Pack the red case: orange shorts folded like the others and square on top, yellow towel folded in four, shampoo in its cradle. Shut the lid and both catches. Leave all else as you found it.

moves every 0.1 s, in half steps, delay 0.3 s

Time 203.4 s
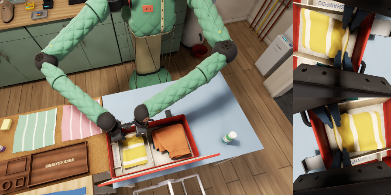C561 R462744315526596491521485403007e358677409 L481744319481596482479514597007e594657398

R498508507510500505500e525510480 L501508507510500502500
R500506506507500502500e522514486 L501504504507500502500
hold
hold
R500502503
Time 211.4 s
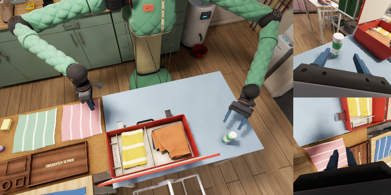C561 R424702345508594467521466408024e325651448 L615731324451544425417501555072e689676479

hold
hold
hold
hold
R501498502 L498498501
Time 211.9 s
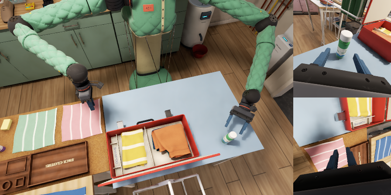C561 R424702345508594467521466408024e325651448 L617735320452542423416501554072e686681478

hold
L498496501
R501496502
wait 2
L493502492500500500495
L486508483500500500491
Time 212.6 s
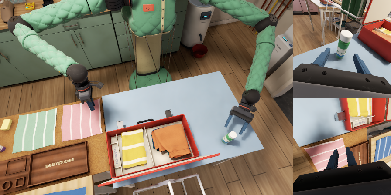C561 R424702345508594467521466408024e325651448 L617735320452542423416501554072e686681478

L479512476e477518464
L479512473500500500494e474518459
L480510475e474520461
L484508479500500500496e475522469
L490504485e479518473
